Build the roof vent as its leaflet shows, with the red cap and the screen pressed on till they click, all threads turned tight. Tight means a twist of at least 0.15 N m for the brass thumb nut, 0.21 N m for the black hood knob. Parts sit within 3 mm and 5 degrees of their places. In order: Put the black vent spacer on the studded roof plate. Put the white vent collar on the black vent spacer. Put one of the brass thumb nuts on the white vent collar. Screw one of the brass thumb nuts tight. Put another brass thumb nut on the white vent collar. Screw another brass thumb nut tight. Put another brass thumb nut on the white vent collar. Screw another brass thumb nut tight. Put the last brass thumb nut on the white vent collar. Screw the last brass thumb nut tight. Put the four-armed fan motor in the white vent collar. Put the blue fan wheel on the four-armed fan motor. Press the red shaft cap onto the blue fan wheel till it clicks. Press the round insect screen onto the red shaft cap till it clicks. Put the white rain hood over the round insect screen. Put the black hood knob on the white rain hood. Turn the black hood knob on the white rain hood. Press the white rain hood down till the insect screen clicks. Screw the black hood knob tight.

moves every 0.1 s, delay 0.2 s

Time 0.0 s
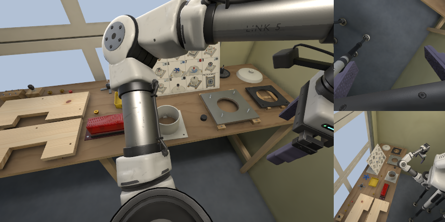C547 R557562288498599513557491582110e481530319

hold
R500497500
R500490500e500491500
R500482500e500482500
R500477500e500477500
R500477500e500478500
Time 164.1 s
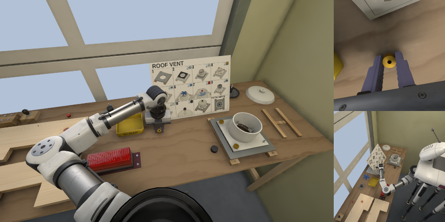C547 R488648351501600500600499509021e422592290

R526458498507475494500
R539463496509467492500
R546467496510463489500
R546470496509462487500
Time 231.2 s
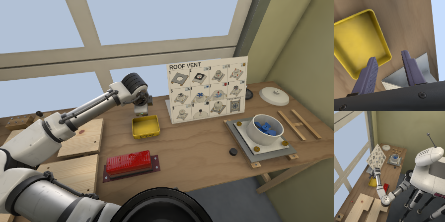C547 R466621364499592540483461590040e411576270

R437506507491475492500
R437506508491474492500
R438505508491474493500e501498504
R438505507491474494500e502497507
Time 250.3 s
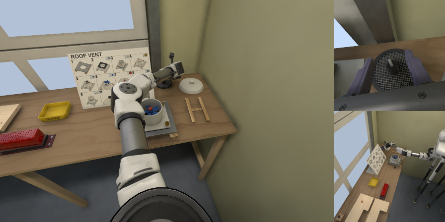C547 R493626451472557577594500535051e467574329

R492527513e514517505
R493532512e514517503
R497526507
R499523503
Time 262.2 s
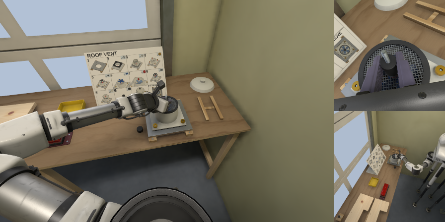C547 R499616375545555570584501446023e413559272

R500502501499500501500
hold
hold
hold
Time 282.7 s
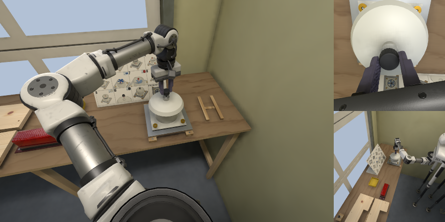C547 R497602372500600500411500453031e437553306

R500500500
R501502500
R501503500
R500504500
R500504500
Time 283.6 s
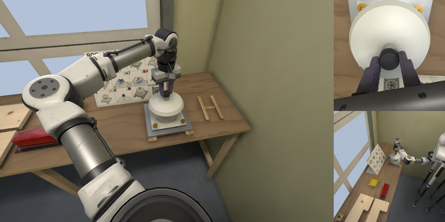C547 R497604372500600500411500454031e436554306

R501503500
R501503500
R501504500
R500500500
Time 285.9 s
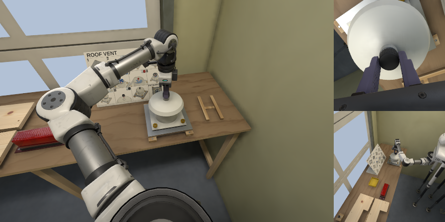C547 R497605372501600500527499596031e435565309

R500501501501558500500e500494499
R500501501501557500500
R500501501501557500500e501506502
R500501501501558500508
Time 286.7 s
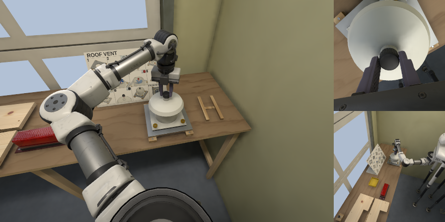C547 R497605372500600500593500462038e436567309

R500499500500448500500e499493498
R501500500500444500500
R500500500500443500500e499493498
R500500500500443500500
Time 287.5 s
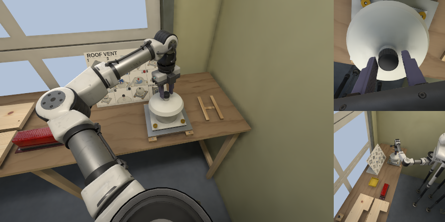C547 R498605372501600501565499576040e435562308

R500500500499443499500e500491498
R500500500500444500500
R499500500500444500500e501487497
R500500500500443500500
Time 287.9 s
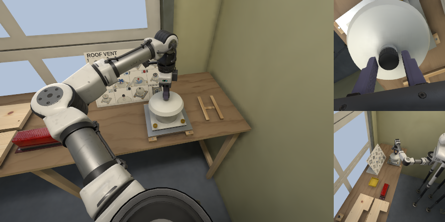C547 R498606372501600500488500599040e435558307

R500499500500443500500e502488498
R500500500500444499500
R500500500500444499500e501489497
R500500500499443500500
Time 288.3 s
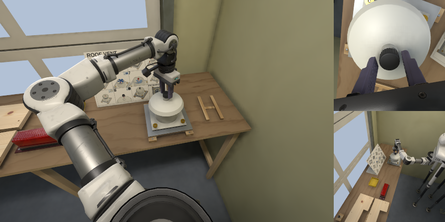C547 R498605372500600501419499559040e436554306

R500499500499443500500e504486498
R500500500500443500500
R500500500500444500500
R500500500500444499500e500500500
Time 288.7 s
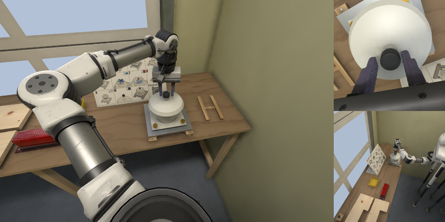C547 R498605372500600501402500480040e437548305

R500500500500443499500
R500500500500443500500
R500499500500444500500e500502501
R500499500500444500486
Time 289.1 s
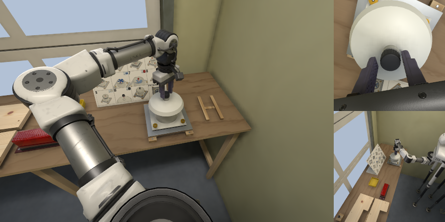C547 R498605372500600500449500414040e438547305

R500501500499443499500
R500500500500447500500e504486497
R500500500500467500500
R500499500500487500500
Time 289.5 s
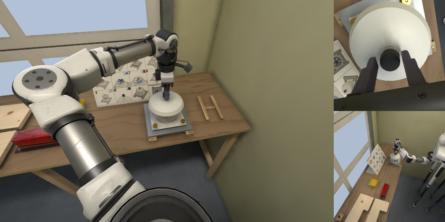C547 R498605372500600500528500404036e438545304

hold
R500499500500500500494
hold
hold
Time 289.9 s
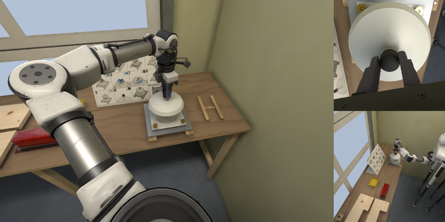C547 R498605372500600500547500412031e438544304

hold
hold
R500498500
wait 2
R500498500500525500500
R500498500500550500500e497512503
R500498500500560500500
R500498500501560500500e497513503
R500498501501561500500
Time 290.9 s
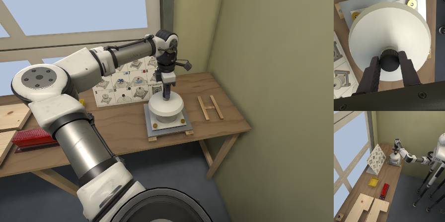C547 R498605372500600500503500400031e437548305

R500498501500561500500e498512503
R500498501501561500500
R501498502501561500500e499511503
R501498502501561500500e500509503
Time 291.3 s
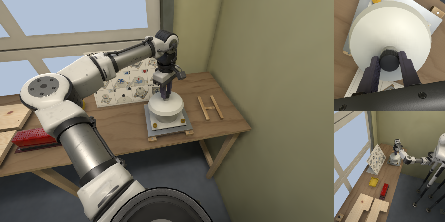C547 R498605371500600500424500434031e436554306

R501498502501561500500
R501501501501561500500e499510502
R501501501500560500500
R501501500500560500500e500508502
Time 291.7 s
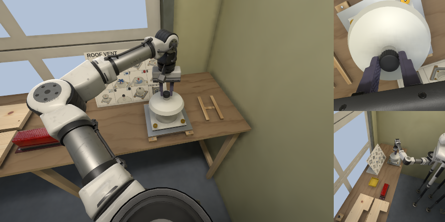C547 R497605372499600501402499518031e436559307

R501501500500561500500
R501501500501561500500e499509501
R501501500501561500500
R501501501500561500500e500507501
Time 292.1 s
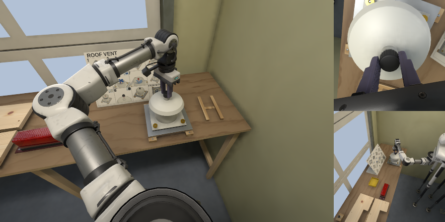C547 R497605372500600500451500587031e436563308

R501501501500561500500
R501501501501561500500e500504501
R501501501501561499500e499492498
R502501501501561499500e499493498
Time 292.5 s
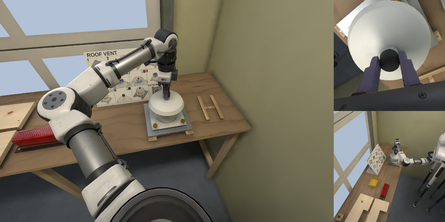C547 R497604372500600500537500593031e436565309

R502501500501560499500
R502501500501560499500e500507501
R502501500501561499508
R502500500500561499500e500506501
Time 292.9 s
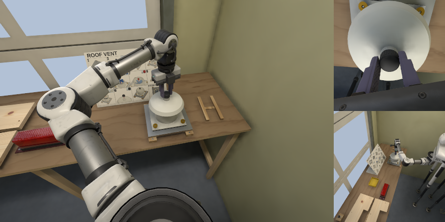C547 R497605372500600500595500531031e436565309

R502500500500553500510
R501500500500512500500
R500501499500467499500e498498498
R499500500500444499500
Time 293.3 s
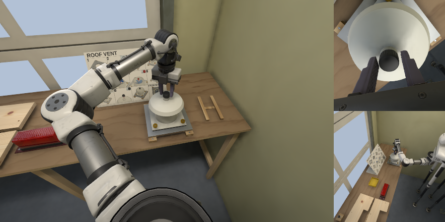C547 R498605372500600500590500456041e436567310

R500500500500439500500e499490497
R500501500500439500500
R500500500499439500500e499491497
R500499500500439499500
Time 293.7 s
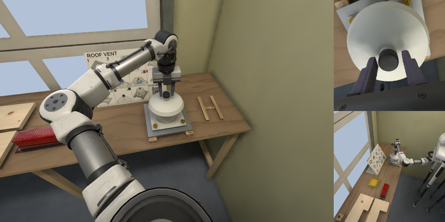C547 R498605372500600500595500532041e436564308

R500500500500439500500e500491498
R500501500499439500500
R500500500500439500500e500491498
R500500500500439500500e500489497
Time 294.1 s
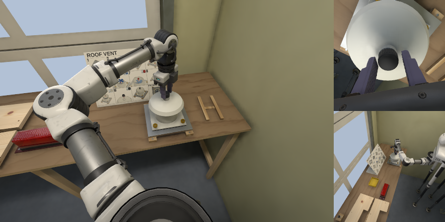C547 R498605372500600501534499594041e436560308

R499499500500439500500
R500500500500439499500e501490498
R500500500500439499500e501487497
R500500500499439500500
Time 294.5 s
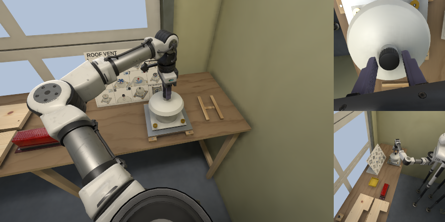C547 R498605372500600501448499586041e436556307

R500500500499439500500e503487498
R500500500500440500500
R499500500500440500500e502485496
R499500500500439499500
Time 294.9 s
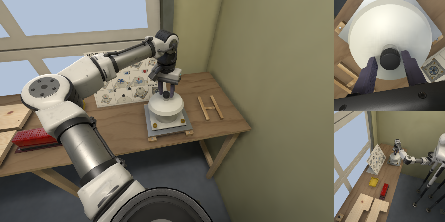C547 R498605372500600501401500514041e437551305

R500500500500439499485e500498499
R500500500500439500500
R500500500500443500500
R500499500500464500500
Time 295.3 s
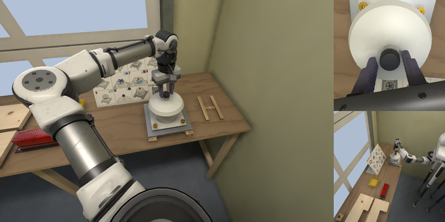C547 R498605372500600501427500432041e437548305

R500500500500486500500
hold
hold
R500500500500501500494
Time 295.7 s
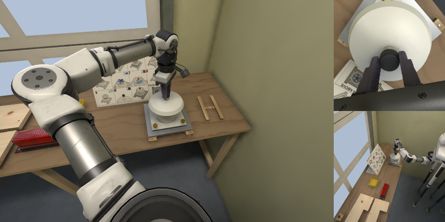C547 R498605372499600500463500407031e438547305

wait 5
R501501500
hold
hold
R500501500500500499490
hold
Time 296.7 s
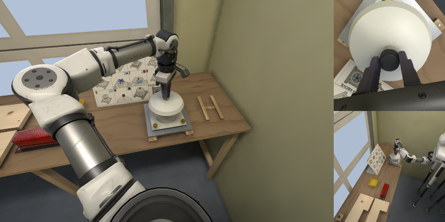C547 R498605372499600501462500407031e438547305

R500502500
R500504500
R500506500
R500509500
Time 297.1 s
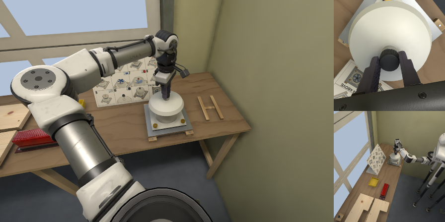C547 R497605372500600501462501407031e437547304

R500511500
R500514500
R500516500
R500519500
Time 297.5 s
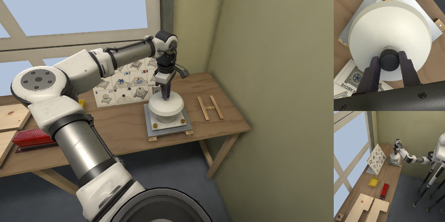C547 R497606372500600501462501407031e437548305

R500521501
R500523501
R500524501
R500524501
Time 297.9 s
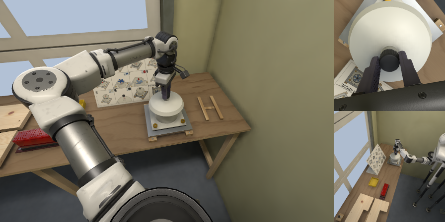C547 R498607373500600502462501407032e437549306

R500502502
hold
hold
hold
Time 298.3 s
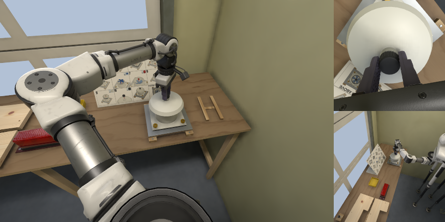C547 R497607372500600501462500407031e437549305

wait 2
R500502501
R500501501
R500500500
hold
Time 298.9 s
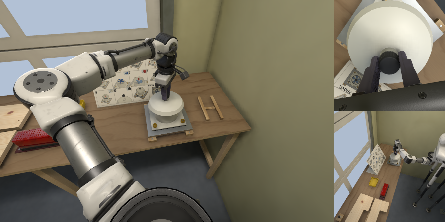C547 R497607372500600501462500407031e437549305

hold
R500500500500500500510
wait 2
R500500500
hold
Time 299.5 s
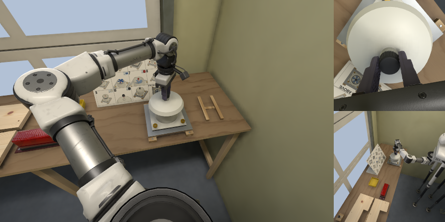C547 R497607372500600501462500407040e437549305

hold
R500498500
R499495500
R499495500500500500486
hold
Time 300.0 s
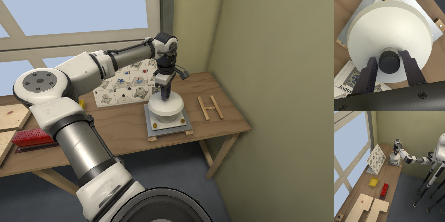C547 R497606372500600501462500407041e437548305

hold
hold
R500500500
hold
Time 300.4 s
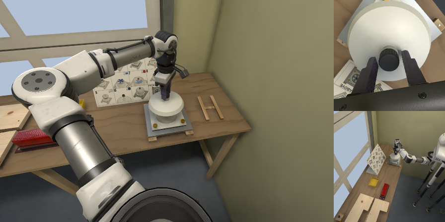C547 R497606372500600501462501407031e437548305

hold
R500500500500500500494
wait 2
R500500500500522500500e499504501
R500500500500545500500
R500500500500555500500e498511503
R500500500500556500500
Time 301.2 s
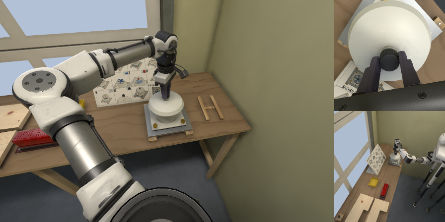C547 R497606372500600501443500418031e436550305

R500500500500556501500e498511502
R500500500500556500500
R499500500501556500500e498509501
R499500500501556500500
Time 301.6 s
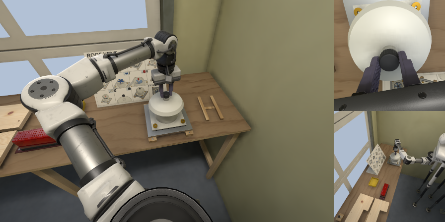C547 R497606372500600500401500485031e436556306

R499500500501556500500e499510502
R499500500501556501500
R499500500501556500500e499507501
R499500500500556500500
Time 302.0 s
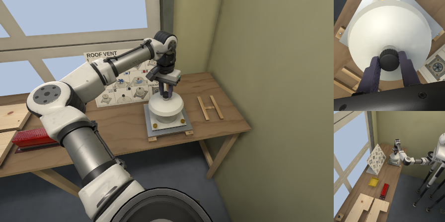C547 R497606372501600501421500562031e435560307

R499500500501556501500e500506501
R499500500501556500500
R499500501501556500500e500506501
R499500501501556501500
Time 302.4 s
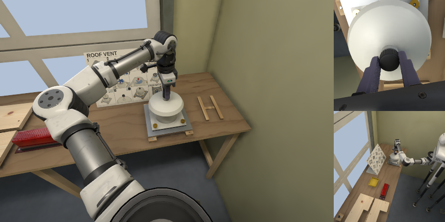C547 R497606372501600500492500600031e435563308

R499500501501555500500e500505501
R499500501501555500500
R499500501501556500500e500500500
R500500501501556500500e499492498
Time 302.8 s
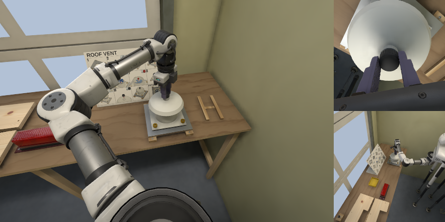C547 R497606372501600499566500575031e435566309

R500500501502556500500e499492498
R500500501501556499508
R500500501501556499500e500506501
R500500501501548499510
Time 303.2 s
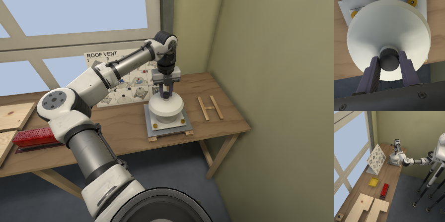C547 R497606372500600499600500502031e436565309

R500500501501509499500e499500499
R500500501500466499500
R501500500500444500500e499494498
R501500500500439500500e499490497
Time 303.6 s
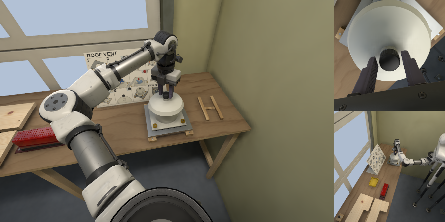C547 R497606372500600500594500467041e436565308

R500500500500439500500
R500500500500439499500e499492497
R500500500500439499500
R500500500500439500500e500491498
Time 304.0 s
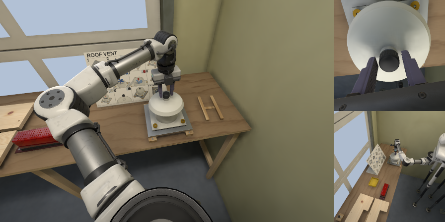C547 R497606372501600500586499552041e435561308

R500500500499439500500
R500500500499439500500e501489498
R500500500500439500500
R499500500500439500500e501487497
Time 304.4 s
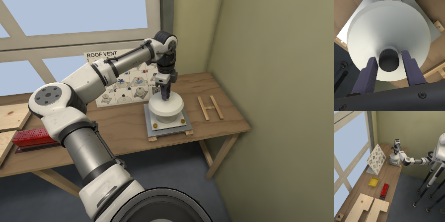C547 R497606372501600500514499599041e435558307

R500500500500440500500
R500500500500440500500e502486497
R500500500500439499500
R499499500500439499500e503485497
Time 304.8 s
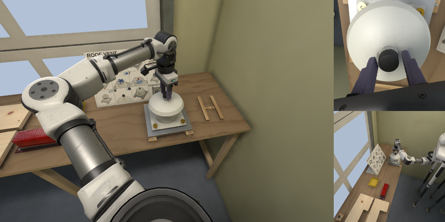C547 R497606372500600501432499573041e436553306

R500500500499439499500
R500500500499439500500
R501500500500439500500e501501501
R500500500500439500500
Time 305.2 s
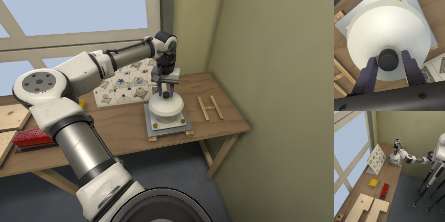C547 R497606372500600501400500493041e437548305

R500500500500439500500e500501500
R500500500500439500486
R500500500500440499500
R500500500500444499500e498504500
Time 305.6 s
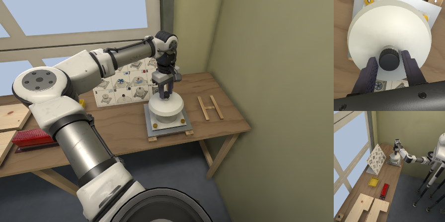C547 R497606372499600500443500418041e437547305

R500500500500464500500
R500500500500486500500
hold
hold
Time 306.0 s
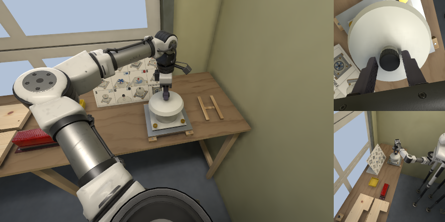C547 R497606372500600500504500400041e437548305

R500500501500500500500
hold
R500500501500500500494
hold
hold
